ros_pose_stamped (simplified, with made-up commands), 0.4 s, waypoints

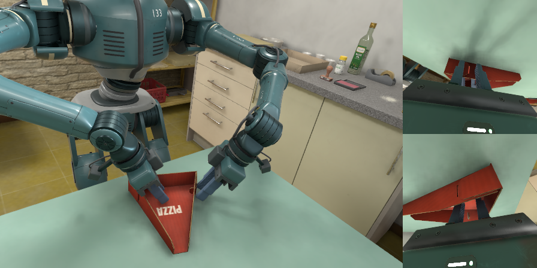R 450 -67 17, 9 51 -85, -98 18 0, 26. L 494 19 29, -27 -42 -87, 83 -56 1, 26. Base. Camera 880 -305 466, -69 53 -49, 54 83 13
right_pose: {position: {x: 0.4495, y: -0.0674, z: 0.0169}, orientation: {x: -0.618, y: 0.739, z: 0.172, w: 0.207}}
right_gripper: {position: 0.0259}
left_pose: {position: {x: 0.4938, y: 0.0194, z: 0.0289}, orientation: {x: 0.853, y: 0.454, z: -0.225, w: 0.125}}
left_gripper: {position: 0.0260}
base: {forward: 0.0000, left: 0.0000, turn_left: 0.000}

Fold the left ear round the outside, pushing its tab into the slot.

right_pose: {position: {x: 0.4492, y: -0.0685, z: 0.0041}, orientation: {x: -0.619, y: 0.740, z: 0.169, w: 0.201}}
right_gripper: {position: 0.0260}
left_pose: {position: {x: 0.4894, y: 0.0090, z: 0.0277}, orientation: {x: 0.848, y: 0.462, z: -0.228, w: 0.127}}
base: {forward: 0.0000, left: -0.0001, turn_left: 0.000}
